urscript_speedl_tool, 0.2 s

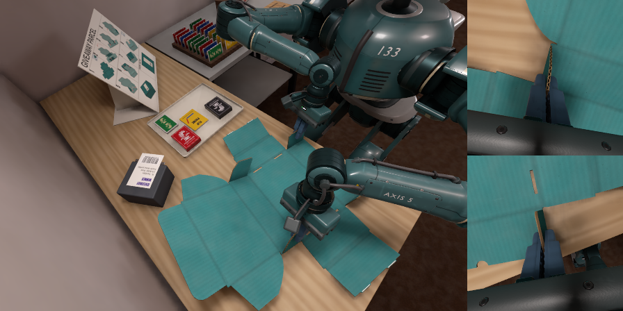R 137 560 438, -22 96 -14, -56 -1 83, 2. L 87 547 128, -16 94 -30, -61 15 78, 2. Base. Camera 617, -10 83 55, 99 12 0

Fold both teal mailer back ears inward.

speedl(in_tool([0.000, 0.000, 0.000, 0.00, 0.00, 0.00]), a=5) # right
rq_move(255) # right
speedl(in_tool([0.000, 0.000, 0.000, -0.02, 0.02, 0.00]), a=5) # left
rq_move(208) # left
set_base([0.000, 0.000, 0.00])
